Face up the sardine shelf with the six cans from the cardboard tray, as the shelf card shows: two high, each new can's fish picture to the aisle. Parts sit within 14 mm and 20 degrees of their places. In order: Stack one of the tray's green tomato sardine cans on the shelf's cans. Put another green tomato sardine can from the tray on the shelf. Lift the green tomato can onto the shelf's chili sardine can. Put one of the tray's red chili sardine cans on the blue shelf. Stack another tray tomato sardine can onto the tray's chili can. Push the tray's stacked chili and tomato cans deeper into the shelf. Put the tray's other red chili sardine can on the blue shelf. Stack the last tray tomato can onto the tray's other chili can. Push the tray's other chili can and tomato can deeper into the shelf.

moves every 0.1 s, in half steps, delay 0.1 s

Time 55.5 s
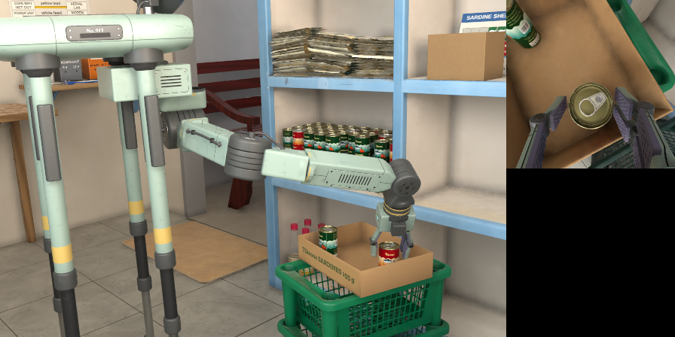C513 R581634585500590544600500500066e493559546

hold
hold
hold
hold
hold
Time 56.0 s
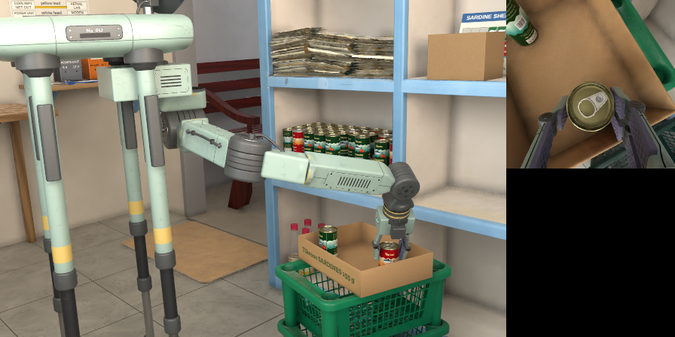C513 R581635585500590544600499500052e493560546

hold
R500496500
R500480500
R500458500
R502430499
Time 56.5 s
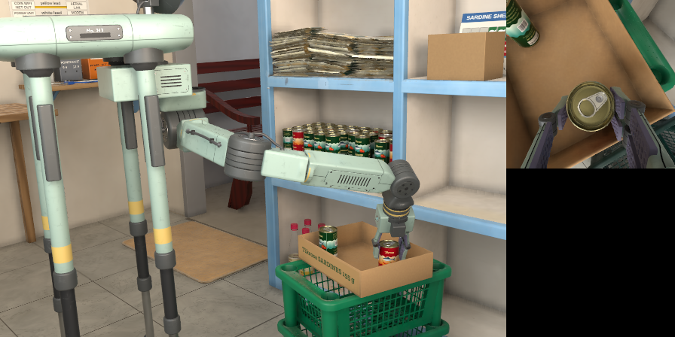C513 R581631585501590544600499500052e493558546

R500412500
R499398506501500502500
R495398518501502502500
R488416544500508500500
R481438570500512500500
